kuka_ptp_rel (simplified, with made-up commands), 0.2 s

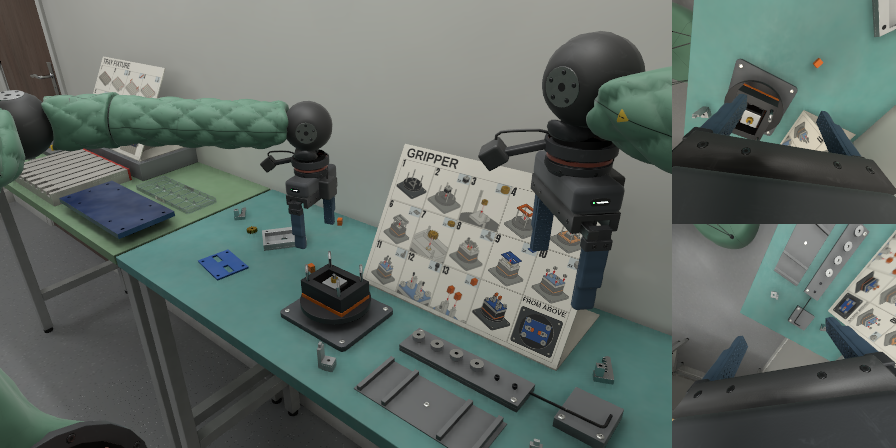R joints 112 71 -92 127 -73 100 -63, 571 -352 1153, 0 1 -100, 87 50 0, 110. L joints 98 37 -98 100 95 -86 -28, 791 108 996, 0 0 -100, 100 -2 0, 98. Torso joints 637. Camera 6 -389 1487, 77 44 -46, 47 -88 -5

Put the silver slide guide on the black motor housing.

R: PTP_REL {A1 -0.04, A2 0.10, A3 -0.02, A4 0.04, A5 -0.05, A6 -0.05, A7 -0.06}
L: PTP_REL {A1 -0.69, A2 1.40, A3 -0.93, A4 -4.32, A5 -0.26, A6 0.72, A7 2.28}
